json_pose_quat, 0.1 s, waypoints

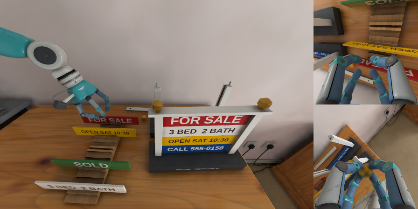R 456 -177 336, 44 11 -89, -81 -38 -44, 21, tips 0 -17 123, 17 0 123, 0 18 123, -17 0 123. L 347 358 153, 14 -36 -92, -91 31 -27, 28, tips 0 20 123, 20 0 123, 0 -21 123, -20 0 123. Base. Head 26 37. Camera 154 38 429, 72 35 -60, 44 -90 0
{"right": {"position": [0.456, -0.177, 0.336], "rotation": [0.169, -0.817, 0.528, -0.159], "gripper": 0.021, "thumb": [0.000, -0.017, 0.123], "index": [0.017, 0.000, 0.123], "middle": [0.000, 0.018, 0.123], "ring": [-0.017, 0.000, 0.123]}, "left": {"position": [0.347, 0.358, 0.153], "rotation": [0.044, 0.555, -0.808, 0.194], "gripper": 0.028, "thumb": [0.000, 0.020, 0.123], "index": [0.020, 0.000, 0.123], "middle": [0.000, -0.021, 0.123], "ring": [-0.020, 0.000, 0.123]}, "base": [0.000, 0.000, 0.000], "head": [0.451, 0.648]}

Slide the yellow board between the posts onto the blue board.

{"right": {"position": [0.456, -0.177, 0.335], "rotation": [0.174, -0.815, 0.530, -0.156], "gripper": 0.007, "thumb": [0.000, -0.006, 0.118], "index": [0.001, -0.003, 0.115], "middle": [-0.001, 0.001, 0.114], "ring": [-0.002, -0.002, 0.115]}, "left": {"position": [0.325, 0.380, 0.132], "rotation": [0.044, 0.553, -0.808, 0.198], "thumb": [0.000, 0.021, 0.122], "ring": [-0.022, 0.000, 0.123]}, "head": [0.438, 0.650]}
